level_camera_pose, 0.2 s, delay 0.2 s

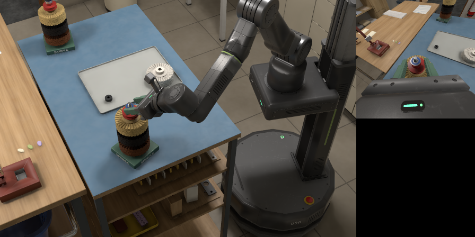R -169 1184 1131, -71 56 42, 51 0 86, 46. Base. Camera 1428, -1 74 67, 100 2 0
R458796533429556542551500586046 B500500500

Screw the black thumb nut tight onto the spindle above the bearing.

R469791535433562540552500586046
